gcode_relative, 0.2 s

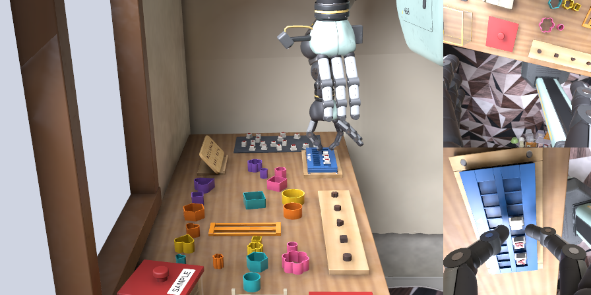R 257 -367 59, -3 -1 -100, -98 20 3, 18, tips 0 -19 145, 23 103 129, 0 17 146, -23 102 129. L 417 357 409, 0 0 -100, 0 -100 0, 126, tips 0 76 145, 23 -74 147, 0 -74 147, -23 -74 147. Base. Camera 688 1465 726, -6 -94 -33, -100 8 -5

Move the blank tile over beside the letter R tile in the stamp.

T1 G91 G1 X-0.5 Y0.3 Z-9.4 A-0.1 B-0.2 C-0.1 S17.9
